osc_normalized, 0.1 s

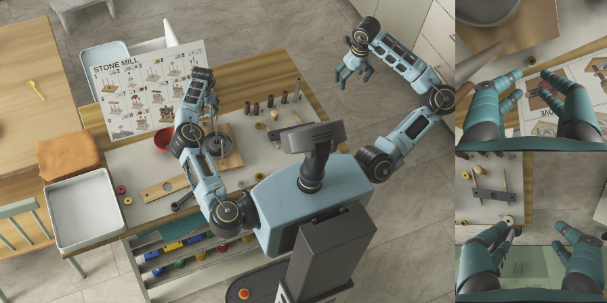R 406 -357 300, 0 0 -100, 1 -100 0, 72, tips 19 -44 131, 19 44 131, -19 44 131, -19 -44 131. L 635 92 72, 11 -6 -99, 45 89 0, 26, tips 18 22 131, 19 -21 131, -19 -22 131, -19 21 131. Base. Camera -529 487 1649, 51 -21 -83, -38 -92 1

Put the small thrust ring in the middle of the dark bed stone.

[0.000, 0.000, 0.000, 0.000, 0.000, 0.000, -0.30, 0.000, 0.000, 0.000, 0.000, 0.000, 0.000, 0.000, 0.000, 0.000, 0.000, 0.000, 0.000, -0.001, 0.001, -0.054, 0.000, 0.000, 0.000, 0.52, 0.000, 0.000, 0.000, 0.000, 0.000, 0.000, 0.000, 0.000, 0.000, 0.000, 0.000, 0.000, 0.000, 0.000, 0.000]
